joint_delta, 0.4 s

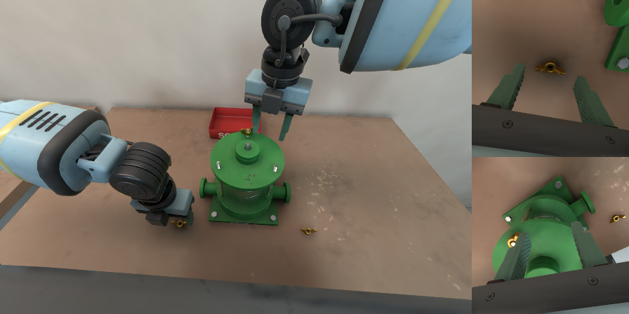R joints 141 19 -103 92 -67 85 -90, 494 -53 218, 0 0 -100, -34 -94 0, 52. L joints 132 41 -120 136 85 -68 89, 342 165 47, 0 0 -100, -6 -100 0, 62. Torso joints 403. Base. Camera 191 4 483, 64 4 -77, 6 -100 0

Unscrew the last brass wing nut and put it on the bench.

R487445506425498508504500 L500500500500500500500500 B500500500
